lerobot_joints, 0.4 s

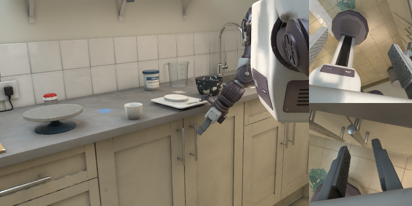R joints 27 103 -105 126 26 -31 92, 269 -526 806, 56 -20 -80, -33 -95 0, 36. L joints 163 -12 -144 72 -17 88 -160, 443 -46 1322, 0 0 -100, 0 -100 0, 104. Torso joints 709. Camera 261 707 1230, 16 -96 -23, -99 -15 -5
{"right_j1.pos": 27.5, "right_j2.pos": 103.4, "right_j3.pos": -104.6, "right_j4.pos": 125.7, "right_j5.pos": 26.1, "right_j6.pos": -30.9, "right_j7.pos": 92.2, "right_grip.pos": 35, "left_j1.pos": 163.2, "left_j2.pos": -11.7, "left_j3.pos": -144.0, "left_j4.pos": 72.0, "left_j5.pos": -17.1, "left_j6.pos": 87.5, "left_j7.pos": -159.5, "left_grip.pos": 100, "t1.pos": 708.8}

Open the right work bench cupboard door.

{"right_j1.pos": 27.7, "right_j2.pos": 97.1, "right_j3.pos": -103.7, "right_j4.pos": 118.9, "right_j5.pos": 25.4, "right_j6.pos": -31.1, "right_j7.pos": 94.1, "right_grip.pos": 35, "left_j1.pos": 163.3, "left_j2.pos": -11.6, "left_j3.pos": -143.9, "left_j4.pos": 72.2, "left_j5.pos": -17.2, "left_j6.pos": 87.5, "left_j7.pos": -159.5, "left_grip.pos": 100, "t1.pos": 708.8}
